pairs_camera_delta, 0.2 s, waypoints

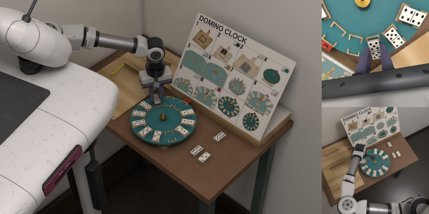R -17 -38 1978, 2 71 70, -96 21 -19, 21. Base. Camera 1422, -2 -71 -70

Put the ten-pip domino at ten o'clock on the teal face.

position x=+1 y=+3 z=+2 grip=-21 | base forward=+0 left=+0 turn_left=+0.0
